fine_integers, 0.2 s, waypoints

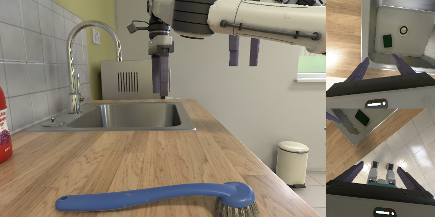R 366 68 1104, 0 0 -100, 0 -100 0, 128. L 561 254 1015, 0 0 -100, 86 -50 0, 89. Camera 50 750 1085, 70 -70 -18, -71 -71 -1
36648,6842,110380,-31405,1,-7,12800,56135,25364,101507,-27229,-15620,1,8876

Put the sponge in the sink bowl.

done
